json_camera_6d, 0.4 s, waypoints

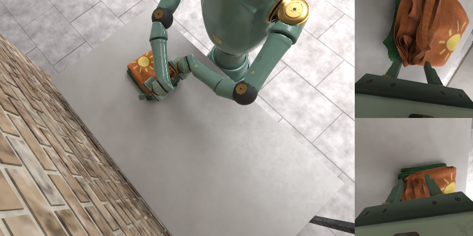R -141 -134 1207, -39 1 92, -63 -73 -26, 56. L -23 -246 1237, -35 -5 93, -63 -73 -28, 56. Base. Camera 1979, -6 -30 -95
{"right": {"position": [-0.141, -0.134, 1.207], "rotation": [-0.668, 0.687, -0.287, -0.635, -0.727, -0.262], "gripper": 0.056}, "left": {"position": [-0.023, -0.246, 1.237], "rotation": [-0.695, 0.683, -0.227, -0.627, -0.729, -0.276], "gripper": 0.056}, "base": [0.000, 0.000, 0.000]}

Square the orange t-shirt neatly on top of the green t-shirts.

{"right": {"position": [-0.147, -0.153, 1.151], "rotation": [-0.679, 0.673, -0.294, -0.691, -0.721, -0.055], "gripper": 0.060}, "left": {"position": [-0.030, -0.265, 1.180], "rotation": [-0.698, 0.678, -0.233, -0.683, -0.727, -0.068], "gripper": 0.060}, "base": [0.000, 0.000, 0.000]}
